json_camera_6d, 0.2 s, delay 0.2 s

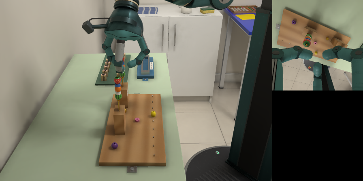R -35 -59 726, -6 85 53, 16 -51 84, 24, tips 0 -20 136, 17 10 137, -17 10 137. Base. Camera 504, -3 -87 -49
{"arm": {"position": [-0.035, -0.059, 0.726], "rotation": [-0.985, -0.137, 0.104, 0.160, -0.515, 0.842], "gripper": 0.024, "thumb": [0.000, -0.020, 0.136], "index": [0.017, 0.010, 0.137], "middle": [-0.017, 0.010, 0.137]}, "base": [0.000, 0.000, 0.000]}

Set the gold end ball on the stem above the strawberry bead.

{"arm": {"position": [-0.018, -0.055, 0.767], "rotation": [-0.982, -0.096, -0.159, -0.078, -0.566, 0.821], "gripper": 0.024, "thumb": [0.000, -0.020, 0.136], "index": [0.017, 0.010, 0.137], "middle": [-0.017, 0.010, 0.137]}, "base": [0.000, 0.000, 0.000]}
